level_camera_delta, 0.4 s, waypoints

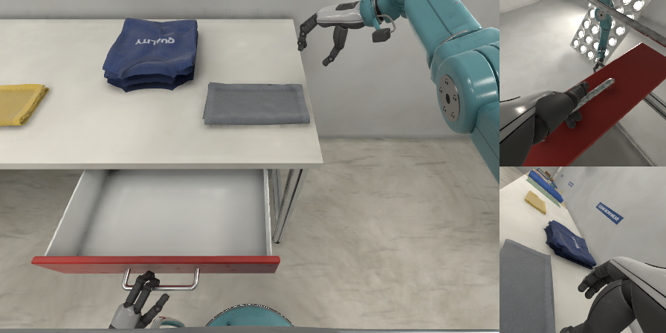R 164 338 573, -21 97 15, -80 -26 55, 57, tips 15 11 124, 21 83 126, 4 83 126. L -223 638 77, 34 54 77, -21 84 -50, 0, tips 65 -95 80, 23 -81 105, 4 -84 111. Base. Head 0 56. Camera 1299, 0 83 56, 100 0 0

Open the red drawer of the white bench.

R500500500500500500501t500500500i500500500m500500500 L499502486501502500500t500499501i501506498m500500500 B500500500
